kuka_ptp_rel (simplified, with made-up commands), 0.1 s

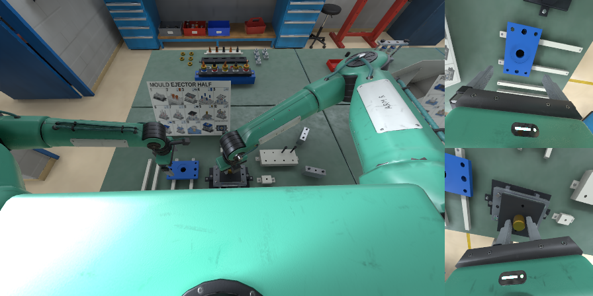R joints 86 19 -120 125 -113 68 -92, 349 -42 144, 1 0 -100, 40 -92 0, 33. L joints 77 52 -111 127 64 -71 -9, 397 214 136, 0 0 -100, -100 1 0, 110. Torso joints 828. Base. Head -2 61. Camera 121 -1 751, 48 -1 -88, -3 -100 0

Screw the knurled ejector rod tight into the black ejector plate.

R: PTP_REL {A1 0.01, A2 0.05, A3 -0.01, A4 0.03, A5 0.02, A6 -0.01, A7 -0.08}
